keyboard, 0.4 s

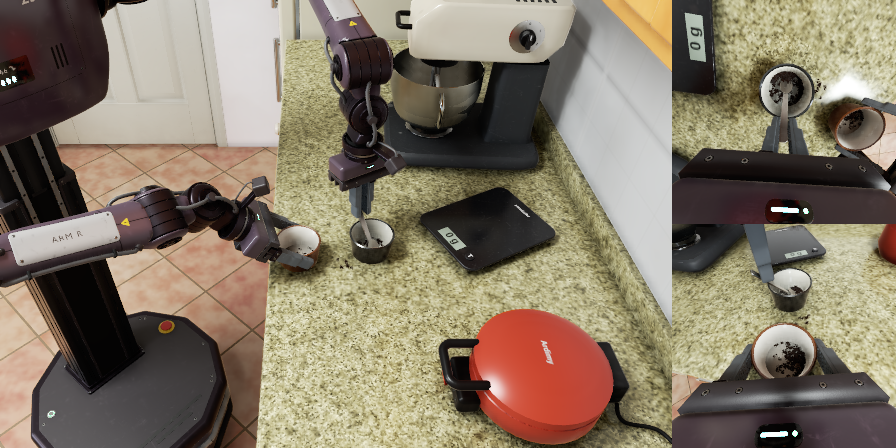R -54 727 731, 75 62 23, 30 0 -96, 83. L 60 686 788, 3 100 -5, -86 0 -52, 11. Camera 762, 1 68 74, 100 -2 0

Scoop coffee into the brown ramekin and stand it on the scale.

R> s2 x13 L> d1 f5 s1 k7 l4 x11
